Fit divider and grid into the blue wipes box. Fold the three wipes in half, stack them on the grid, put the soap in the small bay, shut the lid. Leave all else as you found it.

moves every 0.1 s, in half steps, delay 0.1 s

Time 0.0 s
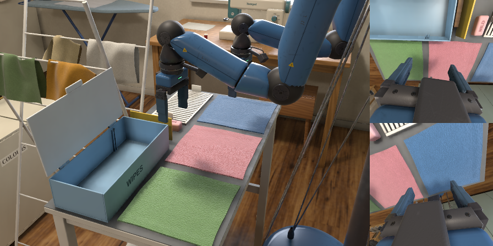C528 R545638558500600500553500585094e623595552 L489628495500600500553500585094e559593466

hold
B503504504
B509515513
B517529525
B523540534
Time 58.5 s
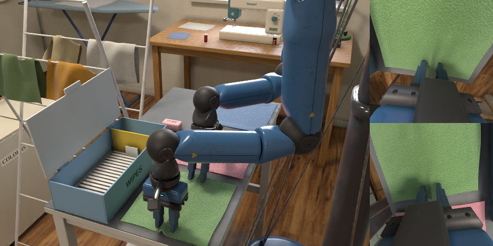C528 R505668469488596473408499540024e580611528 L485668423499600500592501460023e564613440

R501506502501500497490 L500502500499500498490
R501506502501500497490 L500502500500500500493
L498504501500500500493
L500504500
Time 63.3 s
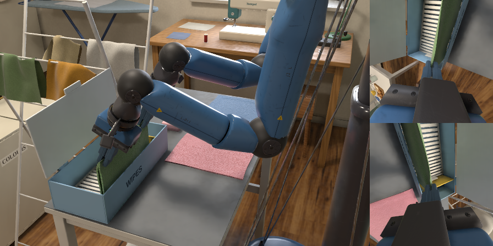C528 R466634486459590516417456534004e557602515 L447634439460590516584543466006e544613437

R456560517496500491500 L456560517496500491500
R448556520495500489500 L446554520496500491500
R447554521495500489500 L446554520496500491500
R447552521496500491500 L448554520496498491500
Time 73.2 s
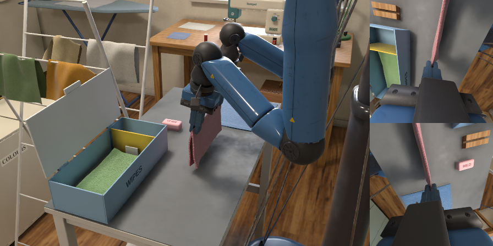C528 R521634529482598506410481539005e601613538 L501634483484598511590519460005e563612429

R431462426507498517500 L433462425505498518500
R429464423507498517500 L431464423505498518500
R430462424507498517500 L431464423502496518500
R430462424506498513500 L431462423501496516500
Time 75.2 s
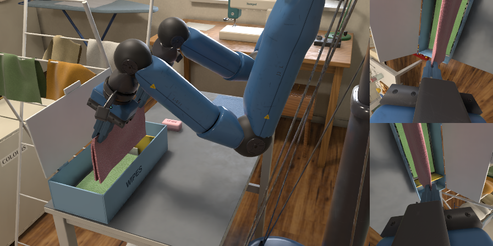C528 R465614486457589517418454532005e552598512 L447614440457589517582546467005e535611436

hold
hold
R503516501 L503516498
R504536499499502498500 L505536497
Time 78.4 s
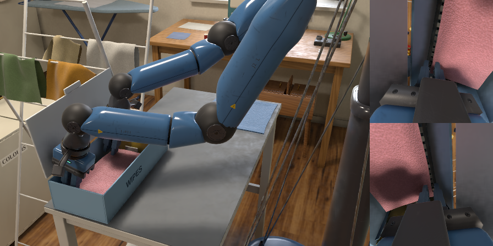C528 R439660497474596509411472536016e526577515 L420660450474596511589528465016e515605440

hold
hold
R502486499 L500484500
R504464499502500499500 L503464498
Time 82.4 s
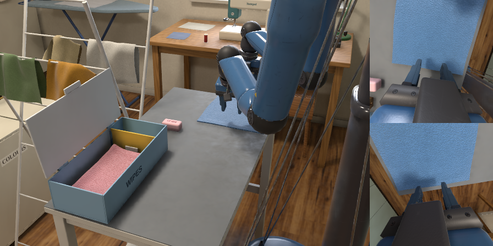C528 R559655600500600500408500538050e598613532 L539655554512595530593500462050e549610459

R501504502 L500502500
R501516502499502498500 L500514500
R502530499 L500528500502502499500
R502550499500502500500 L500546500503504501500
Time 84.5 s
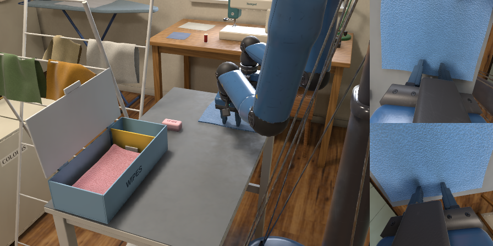C528 R559668600500600500408500540041e599613530 L539667554513594531592500460041e549611458

R500504500499500498490
R500504500500500500490
L499506498500500500490
R501504502500500500490 L499506498500500500490
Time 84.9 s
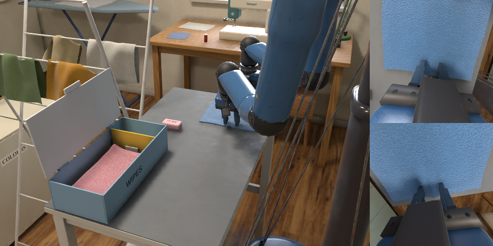C528 R559668600500600500408500540032e599613530 L539667554513594531592501460030e549611458

R501504502500500500490 L497506499498500501490
R498504501500500500490 L497506499498500501490
R498504501499500498490 L499506498498500501490
R500504500499500498492 L499506498499500498493
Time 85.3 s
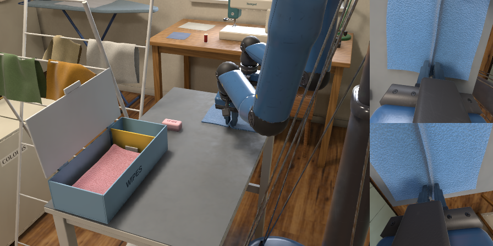C528 R559668600500600501408500540015e599613531 L539667554513594531592501460013e549611458

R500504500500500500493 L499506498499500498494
hold
R500502500 L499504498498500501500
R500494500498500501500 L499496498497500502500
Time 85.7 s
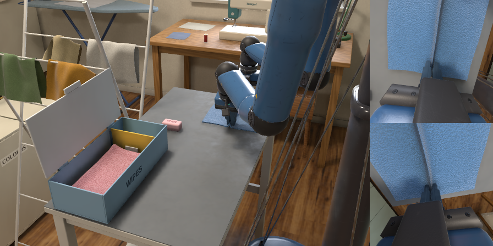C528 R559668600500600501408500540007e599613530 L539667554514594531592500460007e549611458

R498482501499500503500 L497484499496500501500
R493460504502500506500 L494462502494500502490
R491440504504500509500 L491442504489500502500
R489424505505500511500 L488426503488500503500
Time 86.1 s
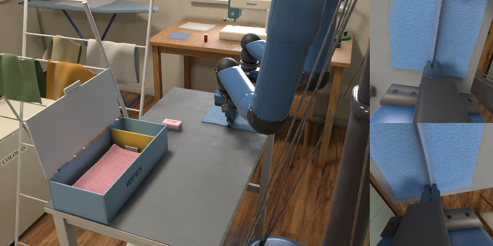C528 R558662600497600501408497540007e599613530 L538662554512595527591500460004e548610461

R488416503506500513500 L487416502486500504500
R486416500506500513500 L484416498486500504500
R480422492505500511500 L482424491486500504500
R470438470505500511495 L472440468489498509500
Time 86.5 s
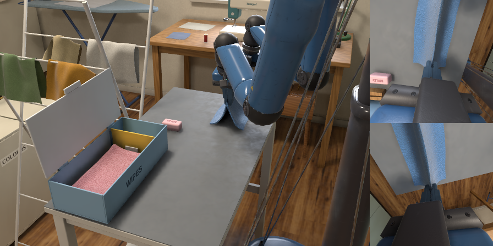C528 R555644600488599506409486540007e598613531 L535644554509598518591499460004e547607470

R459454446504500509500 L460456445493498514500
R450466425504498509500 L451470424498498518500
R445474414504498509500 L448478412500498522500
R443480411503498512500 L446480409501498523500
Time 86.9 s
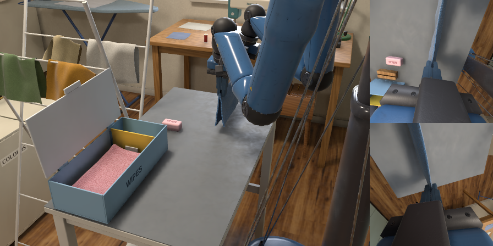C528 R546634588481598509410478538005e604612527 L526634541498599515592508461004e547610461

R443482411503498512500 L445482411500498524500
R444480413502498511500 L445482411498498523500
R444480413501498509500 L445482411500496522500
R442482414 L445482411500496517500
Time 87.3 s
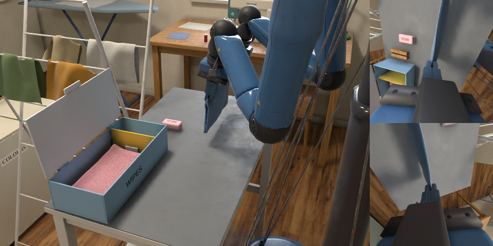C528 R533630568473596511412471537005e611611530 L514630521481597516590523462004e551613446

R443482411 L446480409498496516500
R444482410501500502500 L446482409497496514500
R444482410502498503500 L446484409498496511500
R444484410 L447484410498498508500
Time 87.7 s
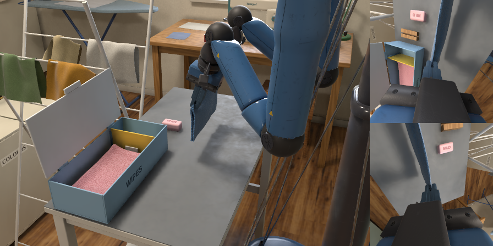C528 R522626551472595512412469536004e606613536 L503626504472595515588532464004e554613437

R444484410501500504500 L447484410498498508500
R444484410503500508500 L445484411499498510500
R444486410504500509500 L444484410501498512500
R444486410503500508500 L444484410501498509500
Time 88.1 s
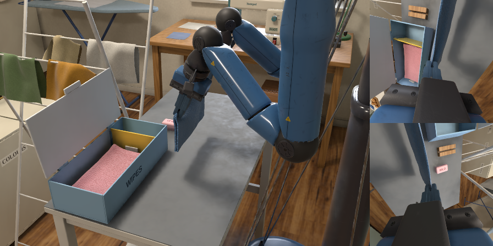C528 R508622528467593514413464535004e589613536 L489622481466593516586538465004e563613432

R444484410503500508500 L446486409500500507500
R444486410 L446486409
R444486410502500503500 L444486410
R440486415501500504500 L439486413499498503500
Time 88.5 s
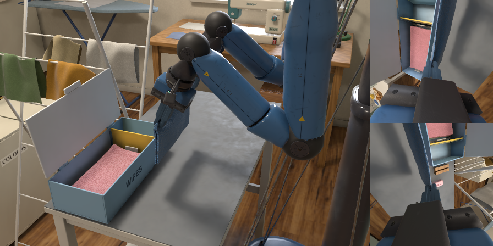C528 R496619508463592515415460535004e574610527 L477619461462591517584541466004e561613436

R435488421501498504500 L436488420
R425488435503498505500 L427488434499498506500
R417488448503500508500 L417488448500498507500
R417492462502500506500 L417490462502498506500
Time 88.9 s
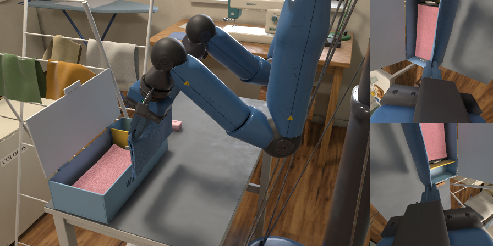C528 R480616492460590516416457534004e560604517 L462616445460590517584544467004e546613437

R424494474502500506500 L426492473502500506500
R446494484 L447494482499500506500
R469496490502500503500 L471496488
R488498496 L488496493499498503500
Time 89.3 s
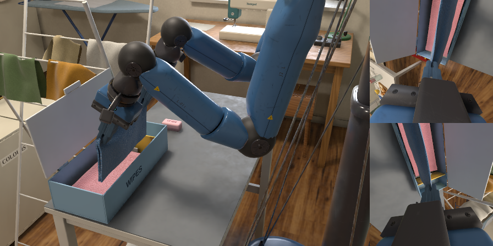C528 R466615487458589517418454533004e552599512 L447615440457589518582546467004e535611436

hold
R499500503
hold
hold
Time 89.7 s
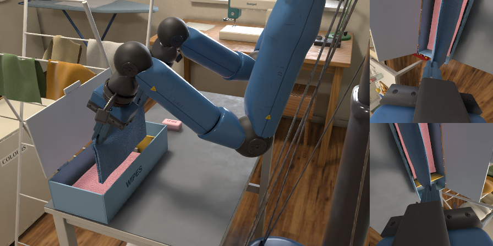C528 R465614486457589517418454533004e552598512 L447615439457588518582547467004e535611436

hold
hold
R503514501 L504514499
R506534501500500500500 L506532498499500498500
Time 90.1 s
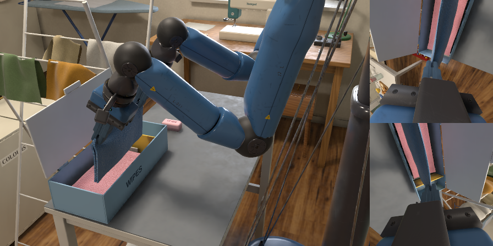C528 R465615486457589517418454533004e552599512 L446615439457588518582547467004e536611436

R507558500499500496500 L506554498498500497500
R503576501498500494500 L503570501497500495500
R484576508498500494500 L484572508496500493500
R463568517497500492500 L462564516494500492500
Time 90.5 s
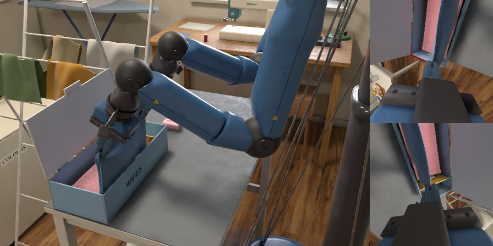C528 R465628486460590516416457534004e554600515 L447628440460590517584543466004e540612437

R450564522496500491500 L448558520494500492500
R444562524497500488500 L444556521496500491500
R445560525497500488500 L444556521496500491500
R448558523496500491500 L448556520496498491500
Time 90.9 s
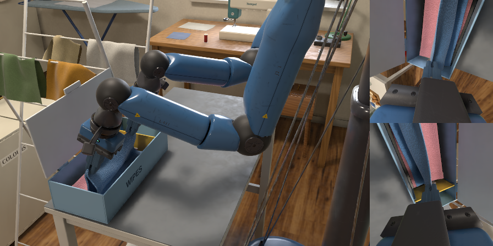C528 R454642491467594514413465535004e545595515 L436642444467593514587536465004e530610437

R454556521497500492500 L455552518496498491500
R459550518497500492500 L461546517496500493500
R470536513498500494500 L471532510497500495500
R482524510498500497511 L483520507498500497512
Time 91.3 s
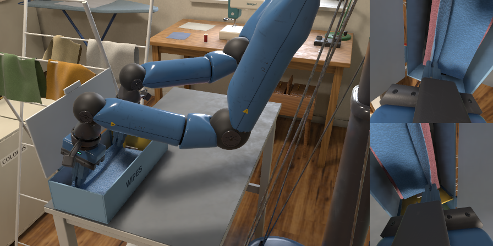C528 R444653495473596511411471536004e534586515 L426653448473596511589529464004e520607439

R493514507 L491510504
R498506504 L497504502
R498502501 L498500501
R497500502 L497500499
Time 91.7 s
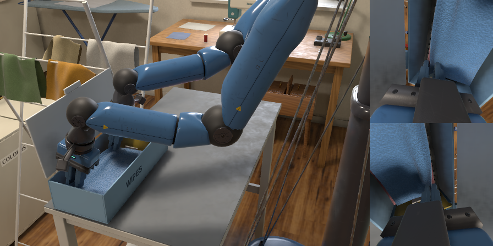C528 R442656496474596511411472536015e532584515 L424656449474596510589528464016e518606439

R497498502 L496498501
R496496501 L494494502
R494490502 L495490503
R492484503 L493486504
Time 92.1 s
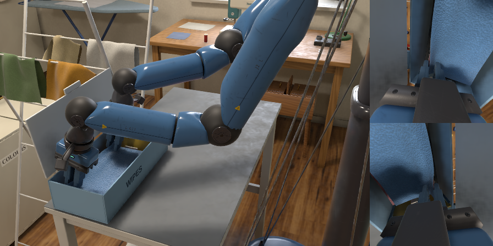C528 R441655496474596511411472536016e531583515 L423655449474596510589528464016e517606439

R491482504 L491482504
R489486505 L491486504
R491506504 L492504503
R495522503 L494522502
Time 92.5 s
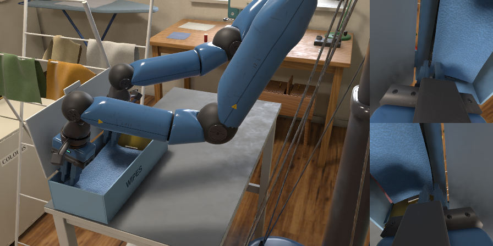C528 R439652497474596511411472536015e529581516 L421652450474596510589528464016e515605440

R498526501 L498526501
R500522500 L500522500
R500512500 L500512500
hold
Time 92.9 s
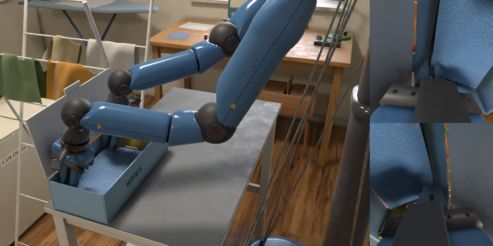C528 R438658497474596511411472536015e526578515 L420658450474596510589528464016e515604440

hold
hold
L502502499
hold
R502490499 L502492499
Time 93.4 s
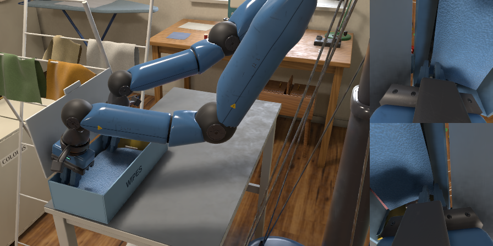C528 R438658497474596511411472536015e526578515 L420658450474596510589528464016e515605440

R504474499 L503476501
R511452495501500497500 L508454497
R524428489499500496500 L519432492499500498500
R541426497497500495500 L532424493
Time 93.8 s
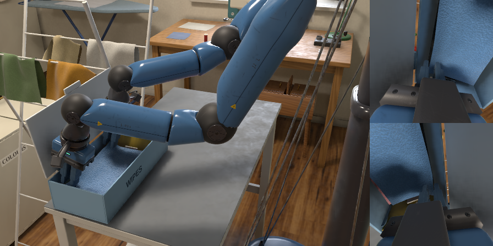C528 R440650497475596511411473536015e531583516 L422650450474596510589528464016e516605440

R558450519497500492500 L542428498501500497500
R561474548497500492540 L539432515500500500514
R557494575496500491540 L526436538502500506500
R554504591496500491540 L516438552504500509500
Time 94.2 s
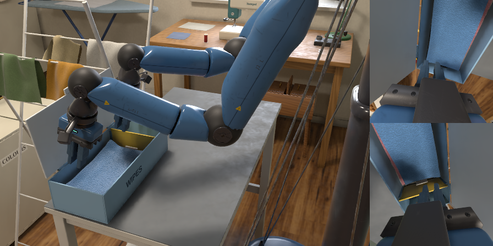C528 R452640503480598508410478537016e541594522 L429634451474596510589528464016e520606441

R553506597498500489540 L512438554505502511500
R554506594498500489540 L511438553505502511500
R556508590496500491540 L513438552505500511500
R560514585497500488539 L513438552505500511500
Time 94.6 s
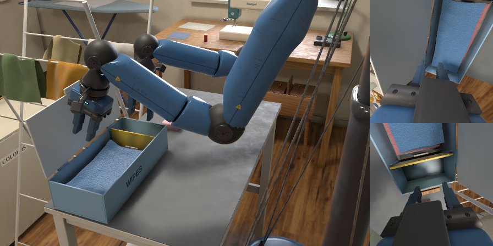C528 R464641524487599505408486537056e551602532 L432620463466593513586537465030e520607444

R563520583497500488500 L513436552505500511500
R561524577497500488500 L513438552505500511500
R560528568497500488500 L511438553505500511500
R549524551496498491500 L500444550504500509500
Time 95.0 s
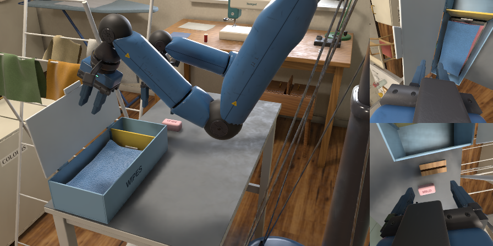C528 R478646541496600502407495537094e560606539 L435607475457589517582546467030e519605449

R532516534498498494500 L482454546504500507500
R517508518 L464466536502500503500
R506502506 L450480526
L453490520
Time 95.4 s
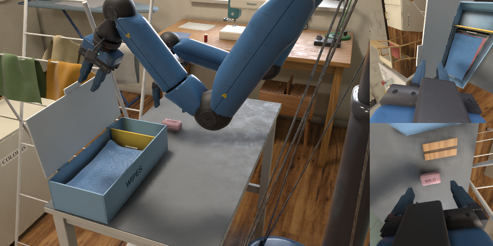C528 R485649548499600500407499536094e563607540 L430597484453587518580550468030e511601454

L467494512
L484494508
L497496502
hold
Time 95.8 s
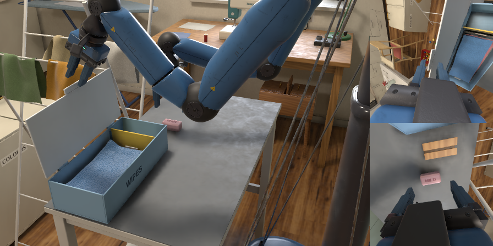C528 R485649548499600501407499536094e563607540 L424596487454587518580550468030e507598455

hold
hold
hold
R500512500499502498500
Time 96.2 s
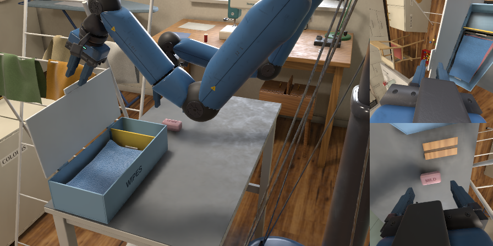C528 R485649548499600501407499536094e563607540 L424596487454587518580550468030e507598455

R500526500
R502546499
R503560498
R502556499
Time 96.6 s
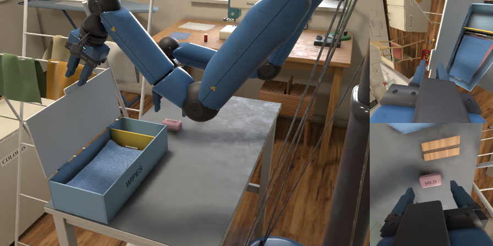C528 R485657548500600500407500537094e564608540 L424596487454587518580550468030e507598455

R500544500
R500528500
R502516499
hold
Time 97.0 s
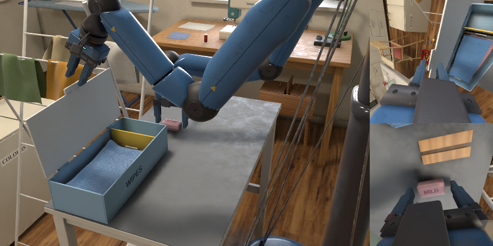C528 R485665548500600500407500537094e564608540 L424596487454587518580550468030e507598455

hold
R499498498500500500469
R500500500
hold
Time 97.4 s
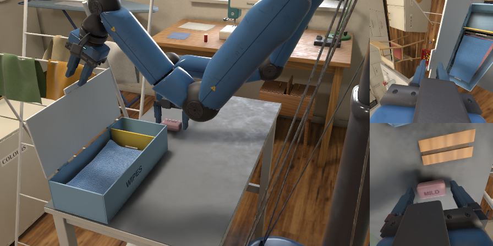C528 R485666547500600500407500537094e564608540 L424596487454587518580550468030e507598455

hold
hold
R500498500500500500492
hold
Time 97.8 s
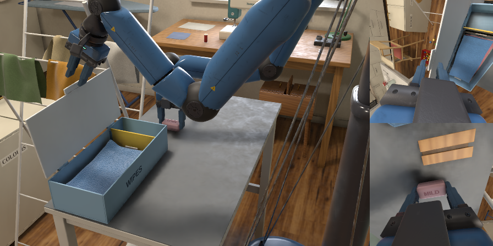C528 R485666547500600500407500537067e564608540 L424596487454587518580550468030e507598455

hold
R500484500500500500504
R500464500
R500438500
R499416498
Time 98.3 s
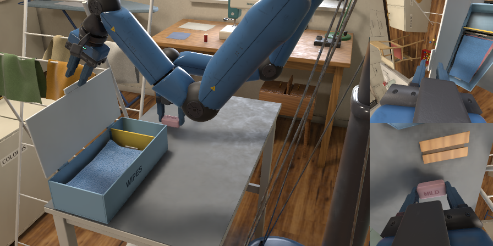C528 R485658548500600500407500537067e564608540 L424596487454587518580550468030e507598455

R496412491
R489422481
R475444466
R464466450
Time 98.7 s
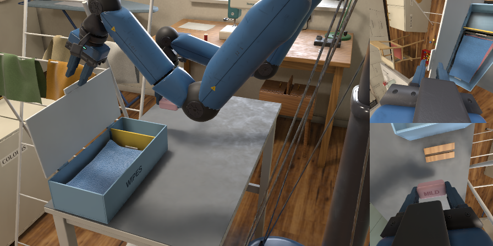C528 R482642543500600500407500537067e558606539 L424596487453587518580550468030e507598455

R453484433
R445494421498502501500
R443500418
R445500419
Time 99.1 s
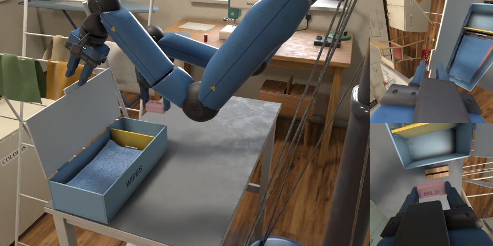C528 R470640527501600500407501538067e547600533 L424596487454587518580550468030e507598455

R450500425
R458500437
R470498455
R480498475
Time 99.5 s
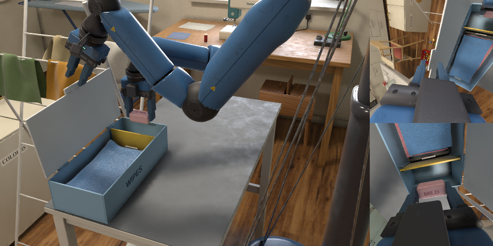C528 R461640513501600500407501538067e538593527 L424596487454587518580550468030e507598455

R492500488
hold
hold
R501498502
